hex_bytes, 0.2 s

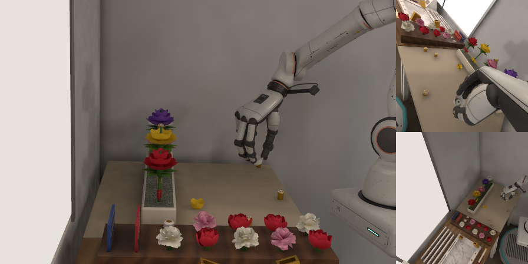R 200 447 1549, 0 100 0, -81 0 -58, 32, tips 21 39 177, 34 92 178, 9 93 178, -14 58 87, -31 57 79. Base. Camera 553, 1 24 97, 100 -5 0

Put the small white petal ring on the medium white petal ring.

6529156DC80180599DDF6800800800800800800800800800800800800800800800800800800
